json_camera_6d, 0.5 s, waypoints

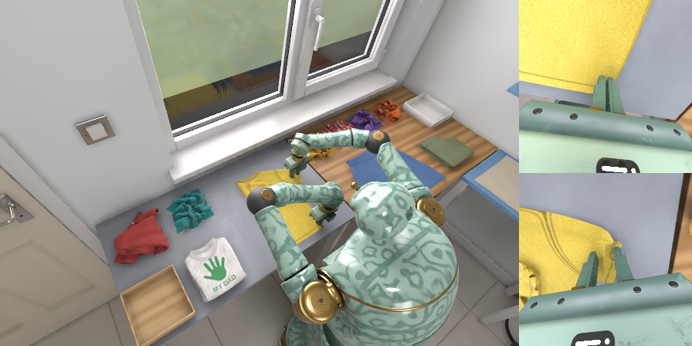R 165 5 1315, -5 61 79, 83 -41 37, 26. L 250 203 1168, -5 61 79, 83 -42 37, 2. Base. Camera 1049, 5 -61 -79
{"right": {"position": [0.165, 0.005, 1.315], "rotation": [-0.555, -0.672, 0.491, 0.831, -0.414, 0.372], "gripper": 0.026}, "left": {"position": [0.250, 0.203, 1.168], "rotation": [-0.559, -0.675, 0.482, 0.828, -0.419, 0.373], "gripper": 0.002}, "base": [0.000, 0.000, 0.000]}

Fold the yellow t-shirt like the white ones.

{"right": {"position": [0.160, 0.009, 1.316], "rotation": [-0.555, -0.671, 0.492, 0.831, -0.410, 0.377], "gripper": 0.018}, "left": {"position": [0.249, 0.205, 1.169], "rotation": [-0.559, -0.673, 0.485, 0.828, -0.418, 0.374], "gripper": 0.001}, "base": [0.000, 0.000, 0.000]}
